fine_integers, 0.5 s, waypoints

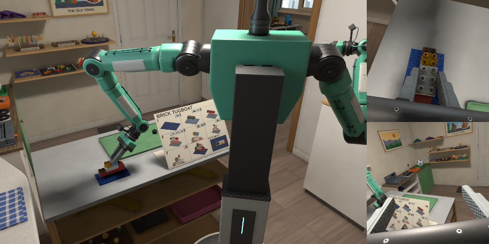R 429 -290 1396, 34 94 -7, 94 -34 -2, 110. L 80 630 902, -48 54 -69, 75 67 0, 31. Base. Camera -1009 79 1700, 87 16 -46, 18 -98 -1
42862,-28978,139554,-15306,-10451,-14035,11000,7982,63043,90201,-9695,-21622,-4157,3056,0,0,0

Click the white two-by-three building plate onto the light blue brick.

42854,-29131,139535,-15298,-10454,-14045,11000,7966,62934,88924,-9817,-21846,-3990,0,-3,-10,1
